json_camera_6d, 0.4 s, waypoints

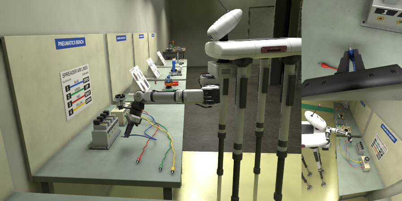R -131 186 1345, -36 92 12, -28 -23 93, 14. Base. Camera 1420, -5 -96 -26
{"arm": {"position": [-0.131, 0.186, 1.345], "rotation": [-0.889, -0.305, -0.340, -0.277, -0.231, 0.933], "gripper": 0.014}, "base": [0.000, 0.000, 0.000]}

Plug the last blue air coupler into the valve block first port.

{"arm": {"position": [-0.162, 0.193, 1.402], "rotation": [-0.923, -0.383, -0.034, 0.074, -0.263, 0.962], "gripper": 0.000}, "base": [0.000, 0.000, 0.000]}
